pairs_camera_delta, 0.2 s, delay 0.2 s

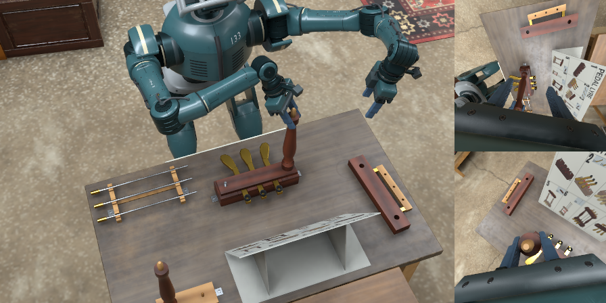R 201 -96 1812, 47 66 59, -40 75 -53, 37. L 405 -137 1721, -23 56 80, -3 81 -58, 68. Base. Camera 1750, -2 -58 -82

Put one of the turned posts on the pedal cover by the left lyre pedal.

R: position x=+2 y=+0 z=+1 rotation rx=+0.2 ry=+0.4 rz=-0.3 grip=+20 | L: position x=+1 y=+0 z=+0 | base forward=+0 left=+0 turn_left=+0.0
